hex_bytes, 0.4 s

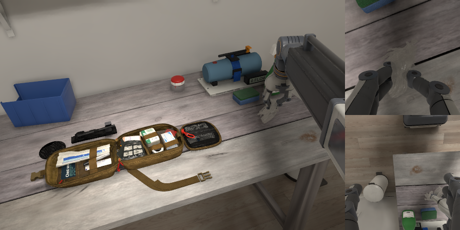R 508 354 669, 0 100 0, -95 0 -30, 126, tips 0 -75 146, 12 74 147, -12 74 147. L 310 565 787, 2 97 24, 99 1 -11, 0, tips 0 5 146, 12 -2 147, -12 -5 148. Camera 655, -5 59 80, 100 8 0

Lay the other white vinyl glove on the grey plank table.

8008008008008008000008008008008008008008008008006C5822A3C800800800FFF800800800800800800800800800
